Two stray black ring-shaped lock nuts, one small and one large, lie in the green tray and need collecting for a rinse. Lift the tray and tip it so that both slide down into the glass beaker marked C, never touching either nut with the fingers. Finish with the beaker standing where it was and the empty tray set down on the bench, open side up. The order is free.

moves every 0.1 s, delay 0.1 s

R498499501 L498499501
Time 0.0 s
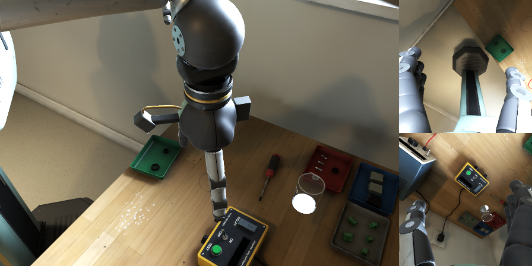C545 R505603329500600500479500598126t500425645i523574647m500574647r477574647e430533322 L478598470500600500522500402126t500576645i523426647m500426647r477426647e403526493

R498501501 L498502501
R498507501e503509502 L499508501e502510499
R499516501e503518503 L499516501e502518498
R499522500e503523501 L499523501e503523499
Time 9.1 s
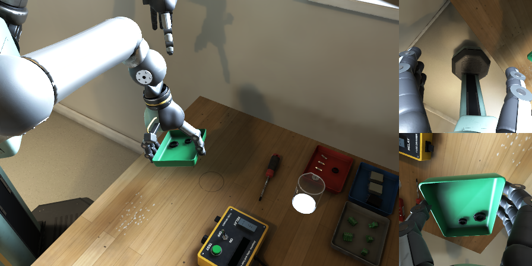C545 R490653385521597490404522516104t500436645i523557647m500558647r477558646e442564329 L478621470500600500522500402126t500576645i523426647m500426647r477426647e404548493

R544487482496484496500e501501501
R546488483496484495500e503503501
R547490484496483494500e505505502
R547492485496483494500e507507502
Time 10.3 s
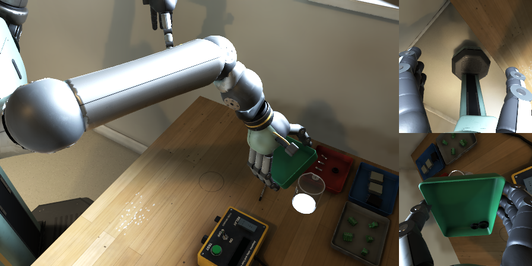C545 R554644365553585498428543446104t500436645i523557647m500558647r477558646e450574330 L478621470500600500522500402126t500576645i523426647m500426647r477426647e403548493

R544495498498488485500e511518502
R543495500499489485500e509517502
R539496501499491484500e509517501
R534496503499493483500e508517499
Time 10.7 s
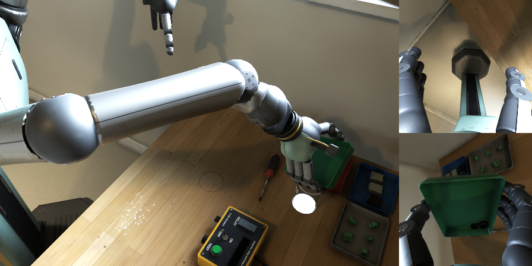C545 R574642364569573506449554433104t500436645i523557647m500558647r477558646e454581331 L478621470500600500522500402126t500576645i523426647m500426647r477426647e403548493

R527496503500495483500
R520497504501496485500
R513497503501498489500
R507498502500499492500
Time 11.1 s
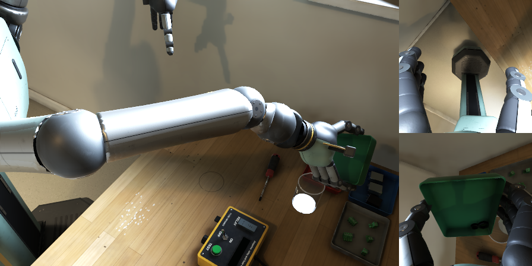C545 R586640364582556510466563430104t500436645i523557647m500558647r477558646e456586329 L478621470500600500522500402126t500576645i523426647m500426647r477426647e403548493

R502498502
hold
R499498501501500499500
hold
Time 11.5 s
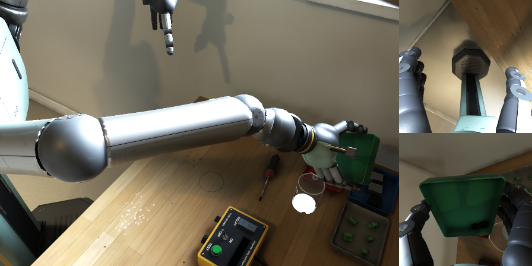C545 R587640364585552510470564429104t500436645i523557647m500558647r477558646e456588329 L478621470500600500522500402126t500576645i523426647m500426647r477426647e403548493

R498499501
R497499501
R494499498500500496500
R490500496499500491500
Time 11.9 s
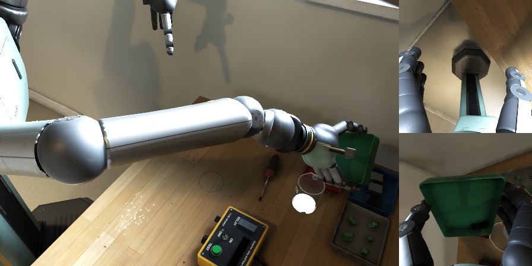C545 R587640365586550511471565430104t500436645i523557647m500558647r477558646e456588328 L478621470500600500522500402126t500576645i523426647m500426647r477426647e403548493

R485501493499501488500
R484501493500500487500
R485501495500500488500
R488500499500500489500
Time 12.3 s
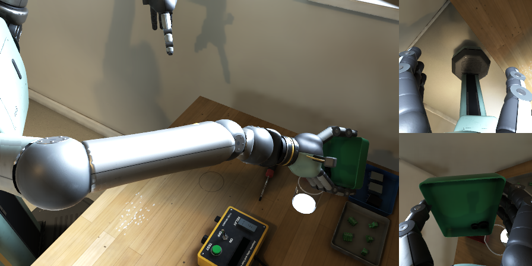C545 R581641361593535510482568429104t500436645i523557647m500558647r477558646e452589318 L478621470500600500522500402126t500576645i523426647m500426647r477426647e403548493

R489500502500500489500
R489501502500500489500e499513491
R489501501500500489500e499512492
R490501500500500490500
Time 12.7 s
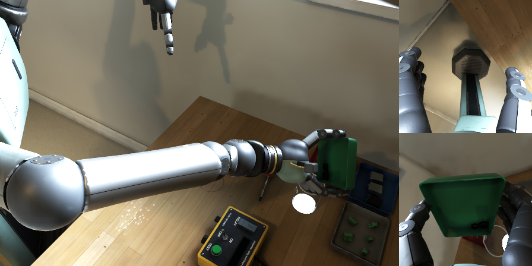C545 R577642362598520509493570429104t500436645i523557647m500558647r477558646e450593313 L478621470500600500522500402126t500576645i523426647m500426647r477426647e403548493

R490501501500500490500i500494500r500491501
R489502501500499489500e504504505
R489502501500499489500e506500510
R490501501500500489500e508502511
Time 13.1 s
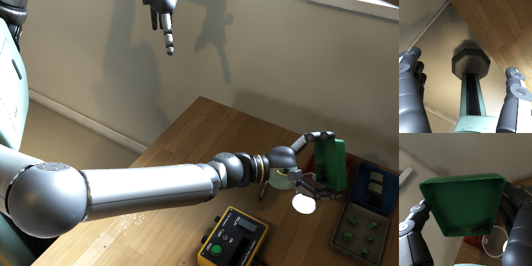C545 R573643362599505510504570428104t500436645i523558646m500558647r477558646e450595312 L478621470500600500522500402126t500576645i523426647m500426647r477426647e403548493

R489502501500500489500
R490503500500500490500
R492502501500500491500e510506515
R493502501500500493500e510502518
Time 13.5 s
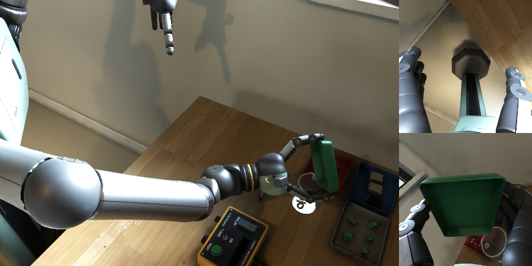C545 R569644362599490510514568428104t500436645i523558646m500558647r477558646e453597316 L478621470500600500522500402126t500576645i523426647m500426647r477426647e404548493

hold
hold
R498498500
hold
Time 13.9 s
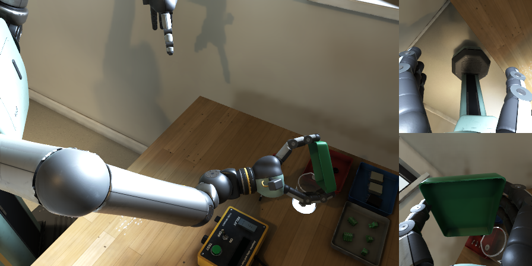C545 R568644362598485510517567428104t500436645i523558646m500558647r477558646e455597320 L478621470500600500522500402126t500576645i523426647m500426647r477426647e403548493

R499498501
R500496501500500503500
R501493501501500508500
R500490500501500513500
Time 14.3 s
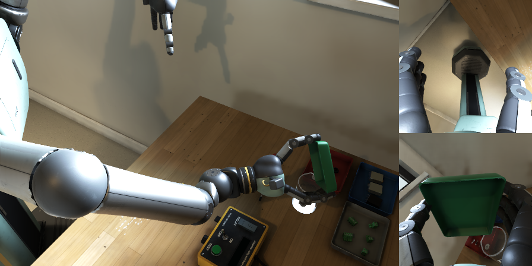C545 R569644362599489510515568428104t500436645i523558646m500558647r477558646e455596319 L478621470500600500522500402126t500576645i523426647m500426647r477426647e403548493

R498490500500500517500
R495489501500500519500
R493490501500500520500
R492491501500500520500
